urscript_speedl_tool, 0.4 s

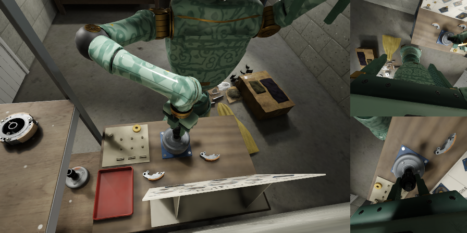R 42 548 313, -1 100 1, 76 1 -65, 35. L 365 205 461, 0 100 -3, -99 -1 -14, 110. Base. Camera 1527, 5 83 56, 100 -6 0

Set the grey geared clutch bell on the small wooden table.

speedl(in_tool([0.001, 0.000, -0.039, 0.00, 0.00, 0.00]), a=5) # right
rq_move(198) # right
speedl(in_tool([0.000, 0.000, 0.000, 0.00, 0.00, 0.00]), a=5) # left
rq_move(0) # left
set_base([0.000, 0.000, 0.000])
